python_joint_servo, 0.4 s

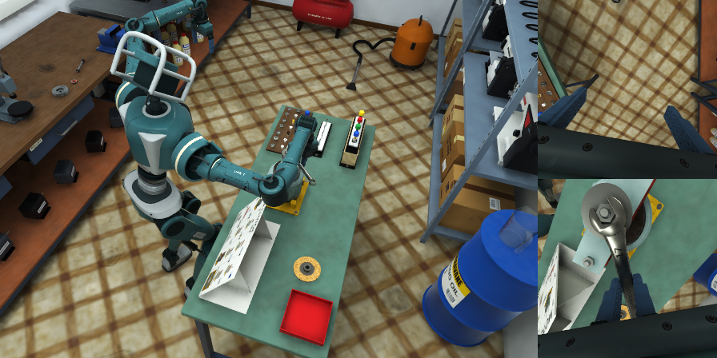R joints 125 76 -114 106 -79 98 -46, 400 -397 1043, 0 1 -100, 97 -26 0, 17. L joints 135 50 -121 73 -65 103 -157, 490 382 1170, -1 0 -100, -8 100 0, 110. Torso joints 384. Base. Camera -414 -1063 2150, 45 47 -76, 75 -66 4
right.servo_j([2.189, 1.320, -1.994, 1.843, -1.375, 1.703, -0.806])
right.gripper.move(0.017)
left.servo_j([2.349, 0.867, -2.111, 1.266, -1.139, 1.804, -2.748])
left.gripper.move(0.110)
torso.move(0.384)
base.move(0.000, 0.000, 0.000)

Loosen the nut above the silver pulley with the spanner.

right.servo_j([2.151, 1.269, -1.978, 1.767, -1.377, 1.683, -1.042])
right.gripper.move(0.000)
